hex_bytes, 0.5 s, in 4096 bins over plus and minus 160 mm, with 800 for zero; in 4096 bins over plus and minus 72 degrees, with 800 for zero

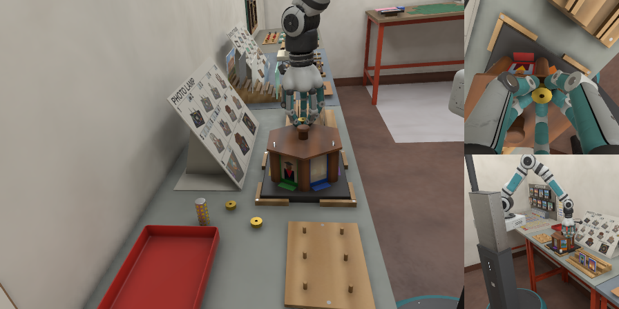R 148 365 821, 0 100 -1, 84 -1 -54, 22, tips 0 -19 148, 19 -6 147, 12 16 148, -11 15 148, -19 -5 148. Base. Camera 502, -6 48 88, 99 12 0

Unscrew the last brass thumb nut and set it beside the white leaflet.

8037FD7FC80880956CF878008917B375184079D7917657918657727988AB82F79A800800800
